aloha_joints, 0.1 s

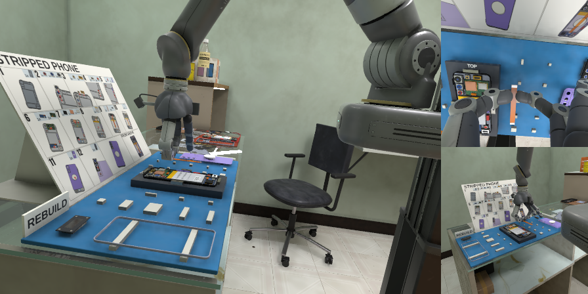R joints -34 39 -24 109 15 43 54, 560 127 47, 0 0 -100, 30 -95 0, 4, tips 0 -15 158, 30 121 161, 0 12 160, -30 118 162. Torso joints 906. Base. Camera 192 749 240, 34 -92 -21, -93 -37 10
[-0.595, 0.689, -0.427, 1.909, 0.266, 0.743, 0.950, 0.03, 0.000, -0.015, 0.158, 0.030, 0.121, 0.161, 0.000, 0.012, 0.160, -0.030, 0.118, 0.162, 0.906, 0.000, 0.000, 0.000]

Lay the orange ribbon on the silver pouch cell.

[-0.699, 0.661, -0.435, 1.967, 0.285, 0.709, 1.052, 0.01, 0.000, -0.015, 0.157, 0.030, 0.121, 0.160, 0.000, 0.010, 0.159, -0.030, 0.118, 0.162, 0.906, 0.000, 0.000, 0.000]
